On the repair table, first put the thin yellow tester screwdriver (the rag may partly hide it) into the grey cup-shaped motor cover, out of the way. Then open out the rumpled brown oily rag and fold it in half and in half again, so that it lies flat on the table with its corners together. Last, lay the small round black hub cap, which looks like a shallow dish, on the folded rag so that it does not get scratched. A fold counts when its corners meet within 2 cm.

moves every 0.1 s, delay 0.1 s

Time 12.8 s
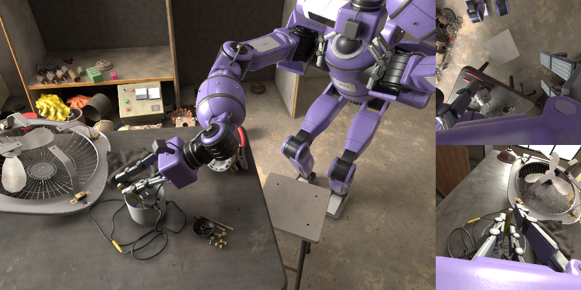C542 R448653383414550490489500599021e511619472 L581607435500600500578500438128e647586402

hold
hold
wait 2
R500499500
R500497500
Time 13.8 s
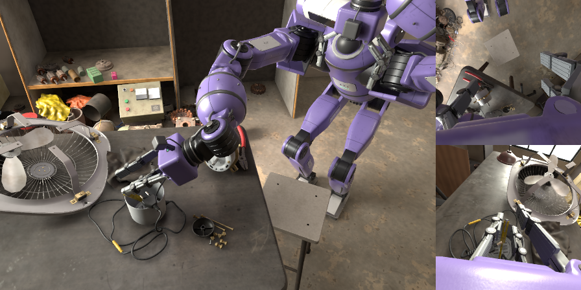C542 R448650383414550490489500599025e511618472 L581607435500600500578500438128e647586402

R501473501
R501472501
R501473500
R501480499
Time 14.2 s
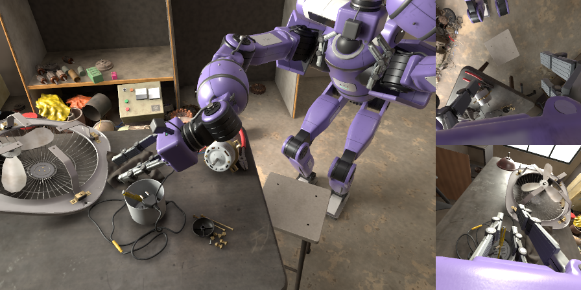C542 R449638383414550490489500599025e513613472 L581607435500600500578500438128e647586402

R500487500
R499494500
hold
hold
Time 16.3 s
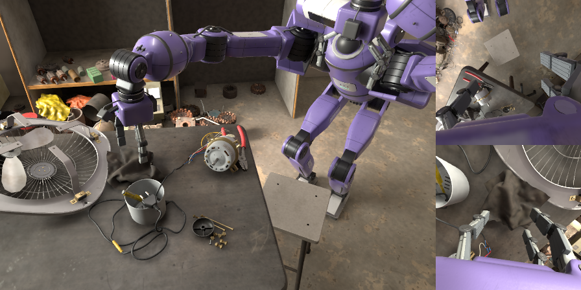C542 R443659424493600494448502585085e495616494 L581607435500600500578500438128e647586402

hold
hold
R500503500
R500507500501500499500
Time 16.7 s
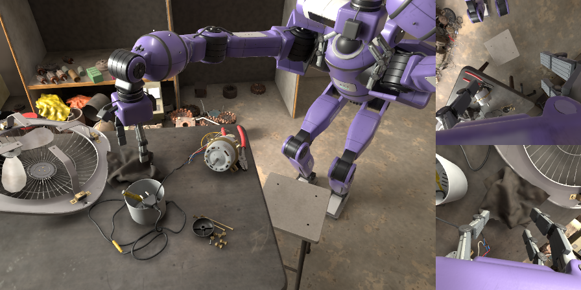C542 R443659424494600495448501585085e495616494 L581607435500600500578500438128e647586402

R500512500
R501516499501500499500
R500520500501500499500
R500522500501500499500
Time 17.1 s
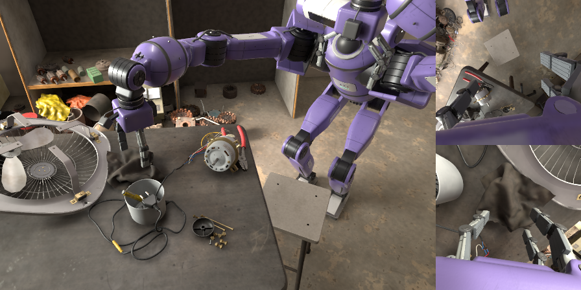C542 R443665424496600496448501585085e495619494 L581607435500600500578500438128e647586402

R500521500501500499500
R500518500e498505502
R500513500
R500508501500500499500
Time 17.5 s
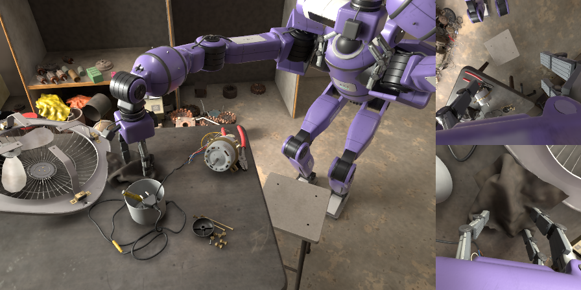C542 R443673424497600498448500585085e494623494 L581607435500600500578500438128e647586402

hold
R500503500
hold
R500503500
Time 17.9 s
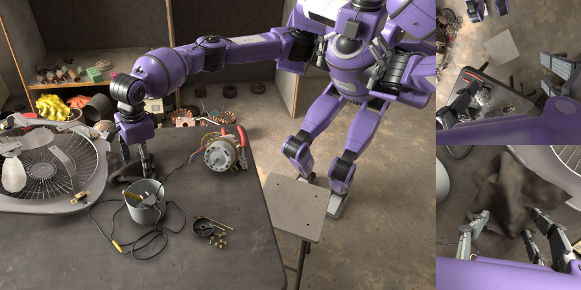C542 R443674424497600498447500585085e494623493 L581607435500600500578500438128e647586402

hold
R500503500500501500505
R500504501
R501504502500501499500
R501505502
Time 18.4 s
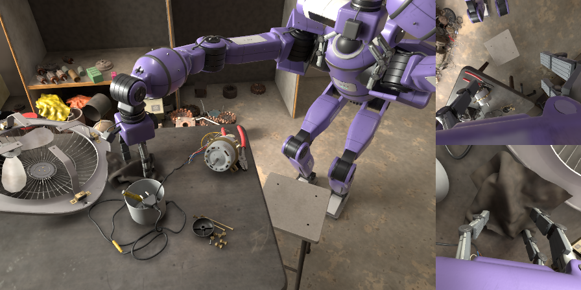C542 R443674425497600499448500585086e494623493 L581607435500600500578500438128e647586402

R501504502500502499505
R502504504501503498500
R502503506501503498500
R503504506501503499500
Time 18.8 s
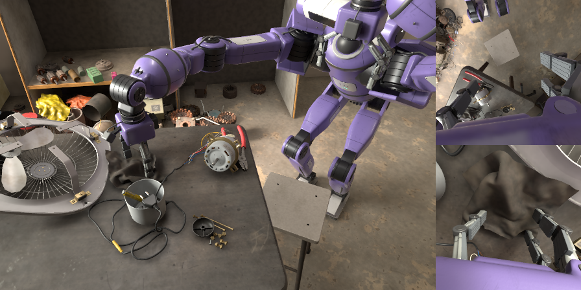C542 R444675426499600499450500587095e494624494 L581607435500600500578500438128e647586402

R504504507501503499505
R504504508501503499500
R504503508500503500500
R505504510500504500500
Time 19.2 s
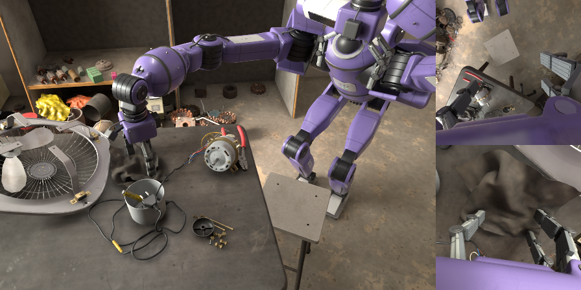C542 R446675428500600500454500589100e491624498 L581607435500600500578500438128e647586402

R505504510501504500505
R505504509501504499500
R505503509500504499500
R505504510500504500500
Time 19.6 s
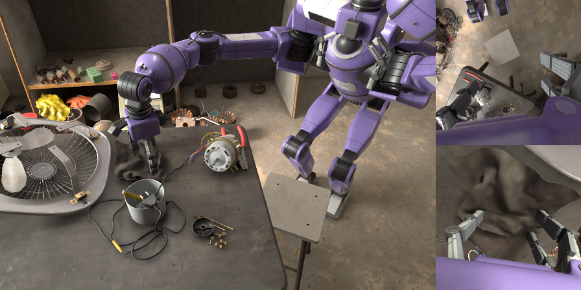C542 R448676432500600500460500592106e488624505 L581607435500600500578500438128e647586402

R505504510501504500505
R505504509501504499500
R505503508500504499500
R505503509501504500500
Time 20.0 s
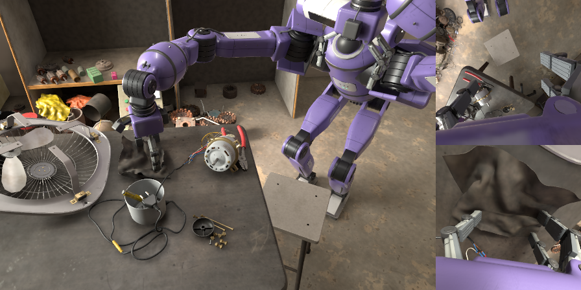C542 R450676435500600500465500594111e486624511 L581607435500600500578500438128e647586402

R504504509501504500505
R503504508500503499500
R503503506500503499500
R504503506
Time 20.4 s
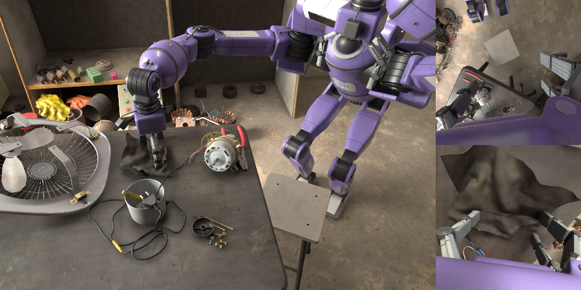C542 R452677439500600500471500596117e485624516 L581607435500600500578500438128e647586402

R504504506501502500505
R502504505500502500500
R501503503500502500500
R502503503
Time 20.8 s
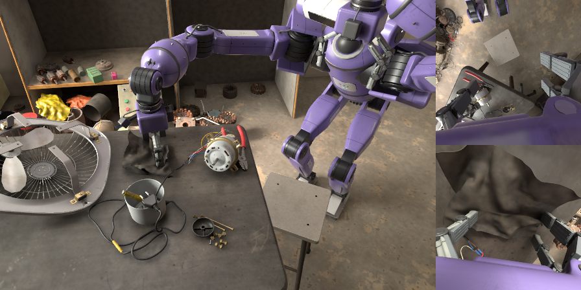C542 R453678441500600500474500596123e484625519 L581607435500600500578500438128e647586402

Re500497502
hold
R500502501
R500498501
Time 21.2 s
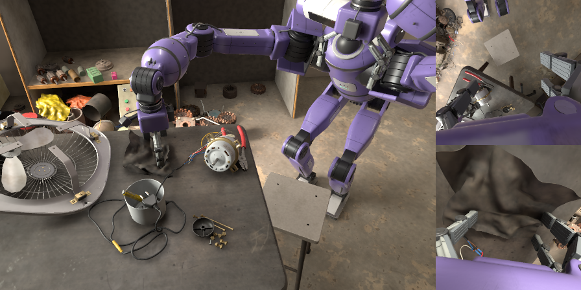C542 R453678441500600500474500597123e484624519 L581607435500600500578500438128e647586402

R500491501
R500480500500501500500
R500473499500504500490
R499474497500511500462
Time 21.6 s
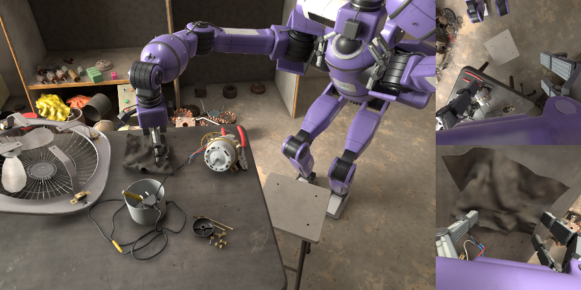C542 R453672441500600500476500597122e484622519 L581607435500600500578500438128e647586402

R497478494500519500500
R496486491500529500500
R495491488500537500500e506493482
R495495487500541500500e506494480
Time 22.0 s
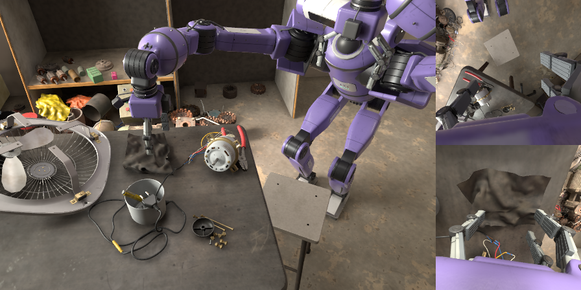C542 R452664438500600500511500599090e486619515 L581607435500600500578500438128e647586402

R495495487500543500500e507496481
R494496487500543500500e508497481
R494495487500542501500
R495496488500540501500
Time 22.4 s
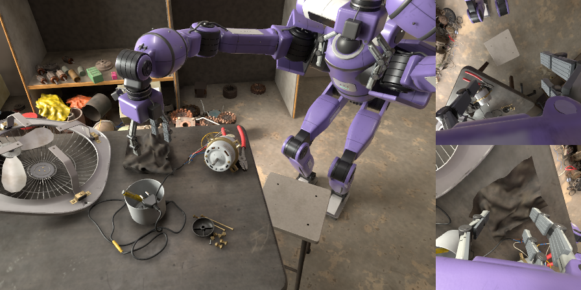C542 R449661433501600500568500573084e489617506 L581607435500600500578500438128e647586402

R496497489500534500500
R497498493500524500500
R498499496500515501500
hold
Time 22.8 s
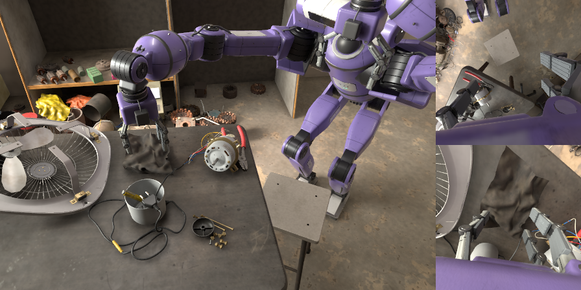C542 R448660429501600500593499536084e493617498 L581607435500600500578500438128e647586402

R500500499500501500500
R500500500
hold
R500501500
R500505499
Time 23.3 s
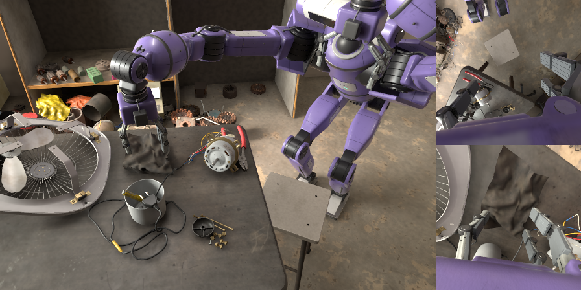C542 R448660428500600500594500533084e493616497 L581607435500600500578500438128e647586402

R500510498
R501515496
R502519494
R502520492
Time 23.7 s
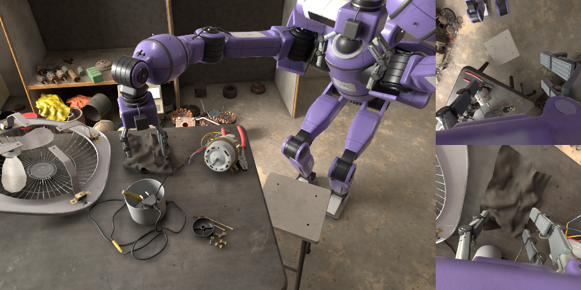C542 R448664428500600500594500533084e493618497 L581607435500600500578500438128e647586402

R502519491
R502516491
R502513493
R501510496
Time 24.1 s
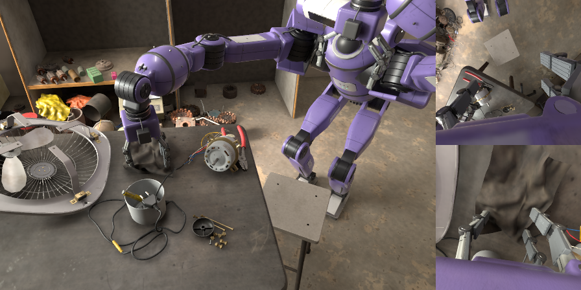C542 R449672424500600500594500533084e493623494 L581607435500600500578500438128e647586402

R501506497500500500510
R500504498
R498505498
R497506498
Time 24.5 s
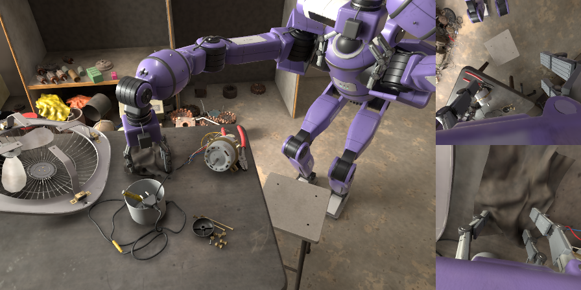C542 R449674423500600500594500533085e494624493 L581607436500600500578500438128e647586402

R496504499500500500512
R496504500
R496503500
R497503501500500501500
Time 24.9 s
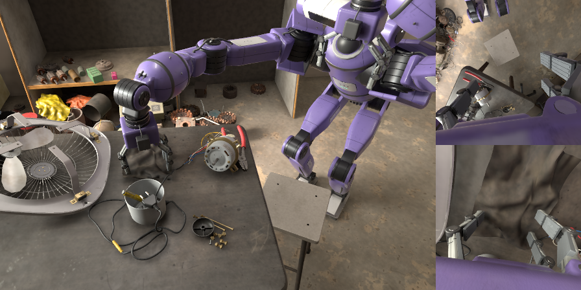C542 R448676422501600500594499533105e495624491 L581607435500600500578500438128e647586402

R496504500499500501510
R495505501499500501500
R496503501499500501500
R497503501499500502497
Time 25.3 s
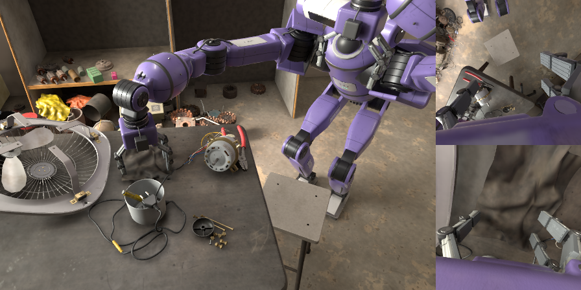C542 R447677422500600499594500533115e495625492 L581607435500600500578500438128e647586402

R496504500499500502509
R495505500
R494507500
R494507500
